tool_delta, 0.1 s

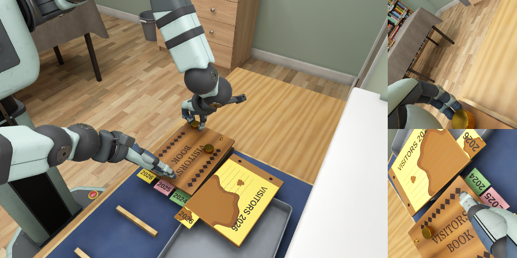R -55 450 435, 71 3 70, 22 94 -26, 25, tips 46 87 62, 22 121 81, 4 128 86, -14 119 85. L 8 523 584, -1 100 0, 55 1 -83, 31, tips 12 -18 104, 20 -62 105, 6 -61 105, -8 -33 55. Base. Camera 595, 0 68 73, 100 -1 0

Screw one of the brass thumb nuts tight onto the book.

R498503500500500501503t500500500i500501499m496506490r499503496 L500499501500500500495t501496500i500499500m500503500r500499500 B500500500
